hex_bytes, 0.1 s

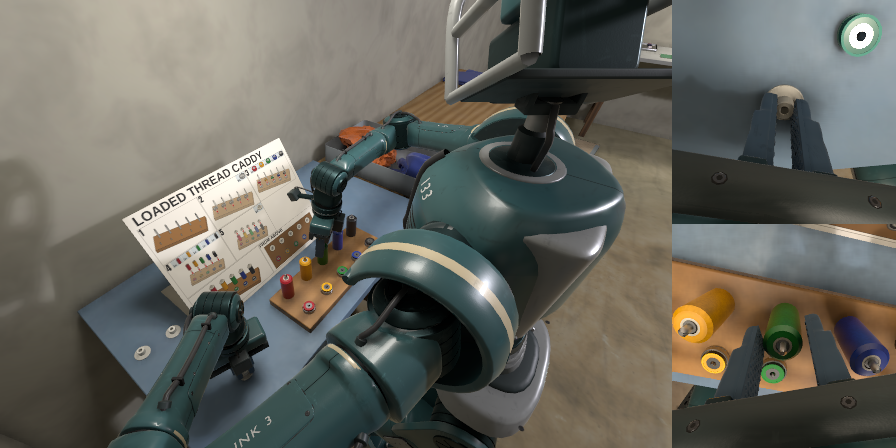R -33 576 555, -10 99 1, 21 1 98, 35. L -181 637 272, 0 100 0, 84 0 54, 13. Base. Camera 656, 0 67 74, 100 0 0

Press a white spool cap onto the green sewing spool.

81982375E800800800AEE81189E786800800800FFF800800800
